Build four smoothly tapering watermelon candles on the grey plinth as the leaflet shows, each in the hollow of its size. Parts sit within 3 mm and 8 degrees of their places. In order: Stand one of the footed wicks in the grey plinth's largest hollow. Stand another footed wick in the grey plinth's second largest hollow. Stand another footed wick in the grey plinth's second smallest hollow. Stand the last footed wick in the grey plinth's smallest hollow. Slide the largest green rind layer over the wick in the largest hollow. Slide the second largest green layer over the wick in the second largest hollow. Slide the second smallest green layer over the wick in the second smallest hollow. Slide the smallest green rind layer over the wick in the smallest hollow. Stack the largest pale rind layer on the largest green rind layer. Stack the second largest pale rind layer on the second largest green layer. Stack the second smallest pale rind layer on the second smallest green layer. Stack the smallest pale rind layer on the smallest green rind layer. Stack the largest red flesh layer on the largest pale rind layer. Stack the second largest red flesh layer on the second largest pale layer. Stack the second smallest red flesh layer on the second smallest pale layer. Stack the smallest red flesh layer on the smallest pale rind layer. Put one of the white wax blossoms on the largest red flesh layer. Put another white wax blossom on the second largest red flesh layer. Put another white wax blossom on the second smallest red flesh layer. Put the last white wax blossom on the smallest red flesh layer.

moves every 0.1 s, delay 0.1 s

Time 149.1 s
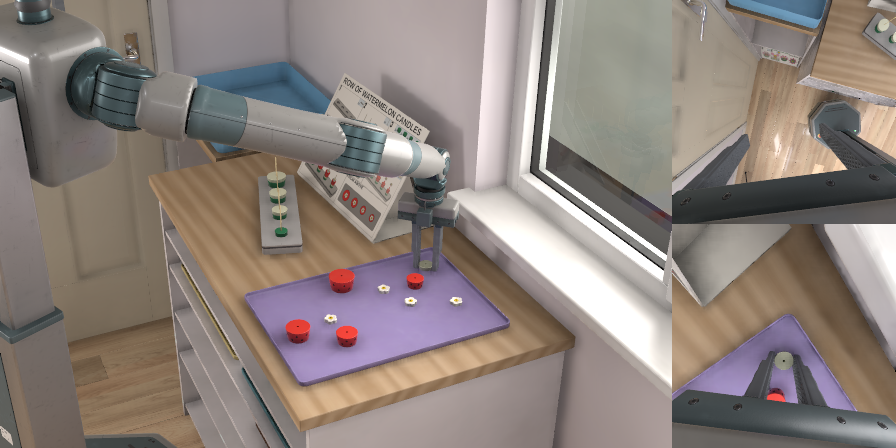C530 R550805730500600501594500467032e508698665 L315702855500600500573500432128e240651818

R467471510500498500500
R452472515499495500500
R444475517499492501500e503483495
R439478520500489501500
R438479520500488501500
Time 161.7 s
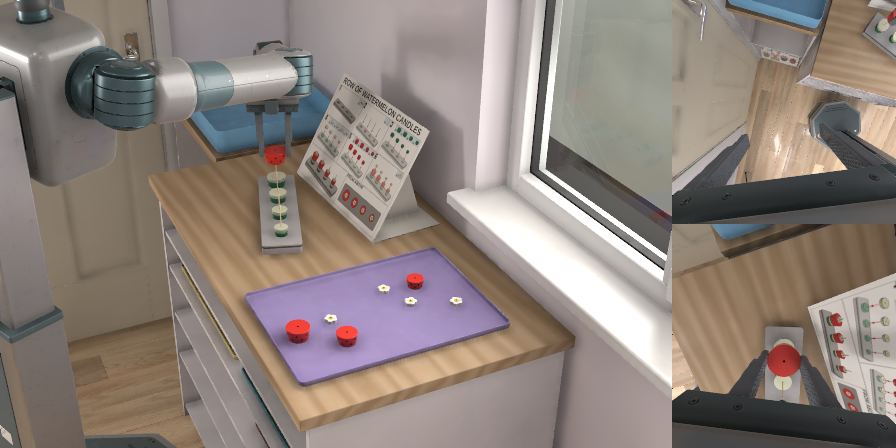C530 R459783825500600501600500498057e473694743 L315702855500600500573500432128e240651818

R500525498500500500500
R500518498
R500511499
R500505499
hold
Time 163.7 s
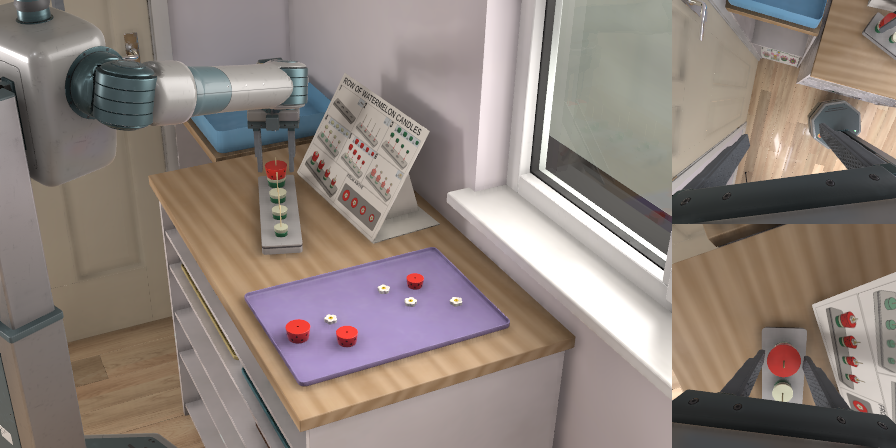C530 R459791825500600500600500498070e471699743 L315702855500600500573500432128e240651818

R501478487
R503478468
R505485448e542485461
R507493434500499501500
R508499428500499501497
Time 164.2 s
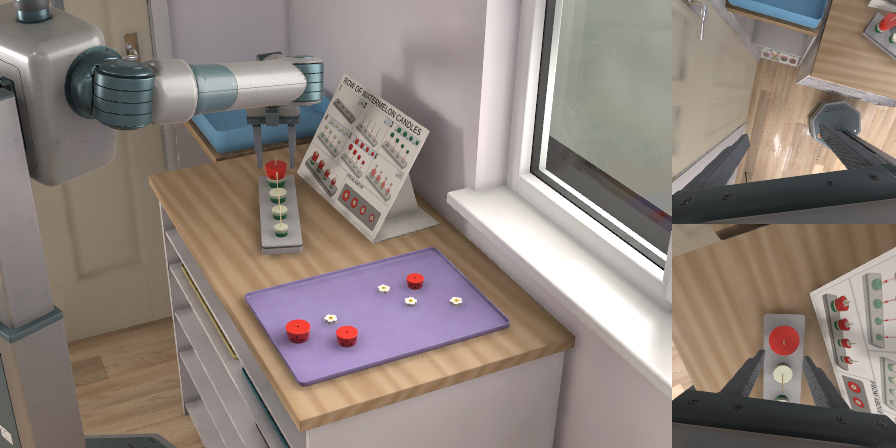C530 R461784812501600501600499498070e484693732 L315702855500600500573500432128e240651818

R508502425499498501500
R507503425
R506504425499498501500
R506504425
R507504425499498501500
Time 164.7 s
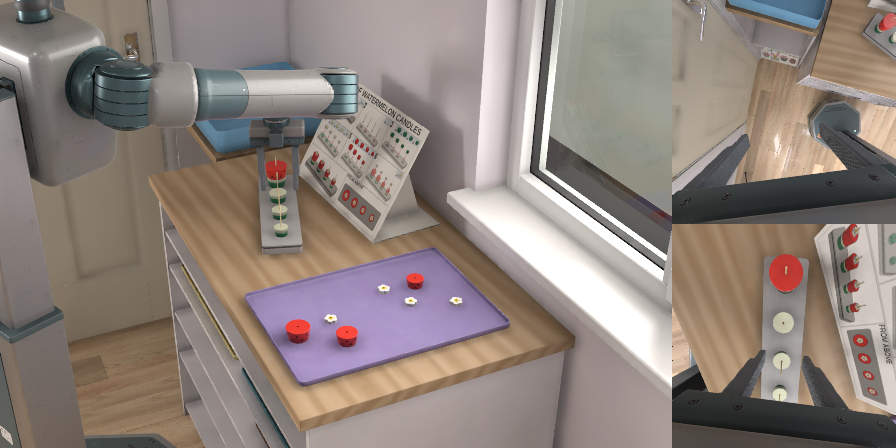C530 R464785785500600501600500501067e497691713 L315702855500600500573500432128e240651818

R507504425499498500500e522496442
R507504424499498500500
R507504425499498500500
R507504425499498501500
R507504426499498501500
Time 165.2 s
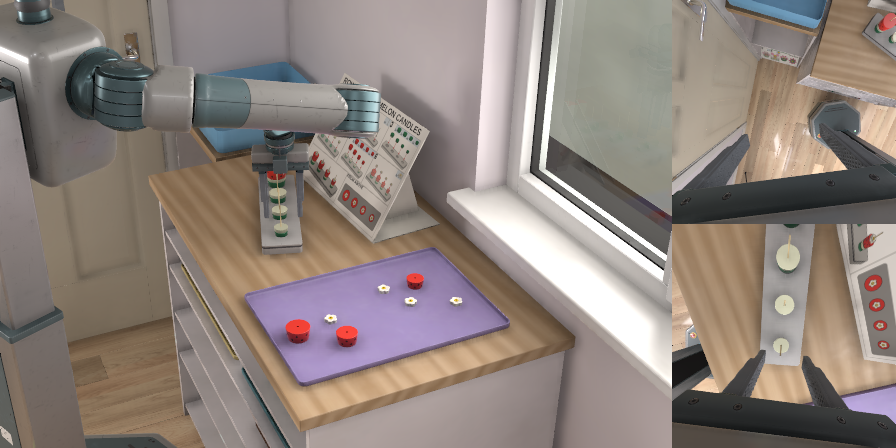C530 R468787752500600501600499504067e508690682 L315702855500600500573500432128e240651818

R507504426e506496434
R507503426500498500500e503492432
R507503426500498500500
R507503426
R507504426499498500500
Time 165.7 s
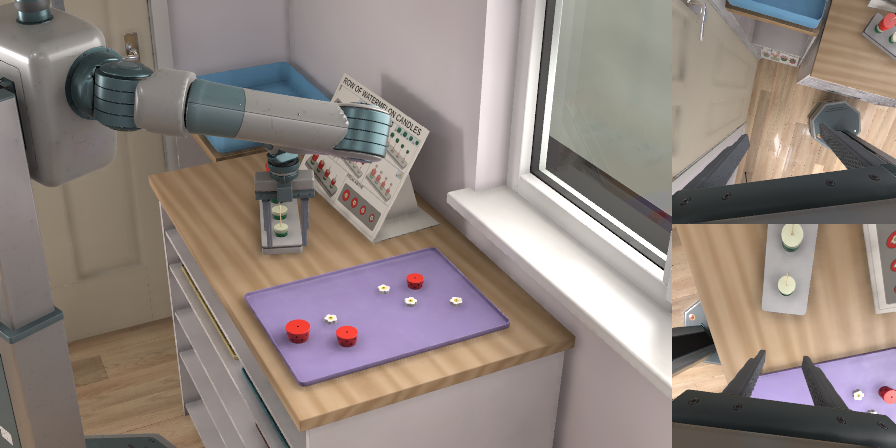C530 R471789721500600501600500506067e510688653 L315702855500600500573500432128e240651818

R507504426
R507504426499498500500
R507504426500498500500
R507504427
R507504427
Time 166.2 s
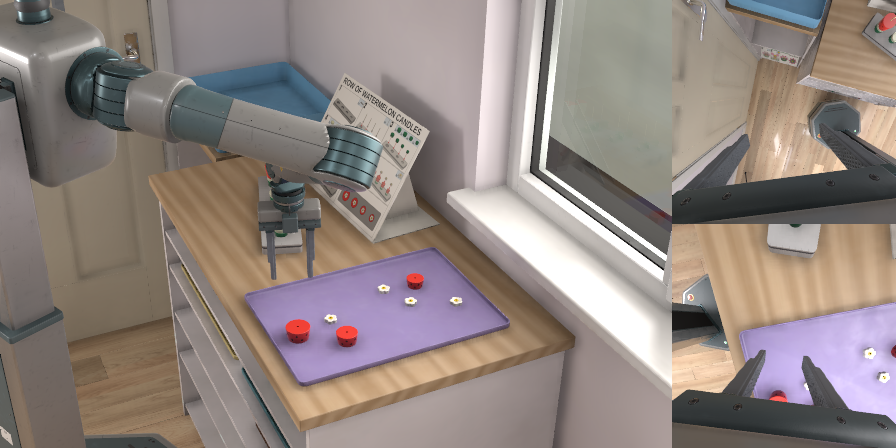C530 R475791694500600501600500509067e504685627 L315702855500600500573500432128e240651818

R507503430
R506504437499499500500
R504506449
R503508464
R502509478
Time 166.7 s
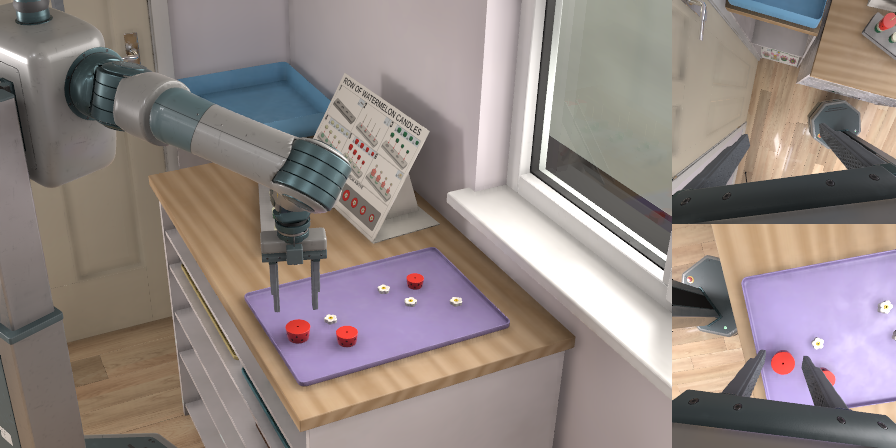C530 R478793667500600501599500510067e489678597 L315702855500600500573500432128e240652818

R502508488
R500507495
R500505497
hold
hold
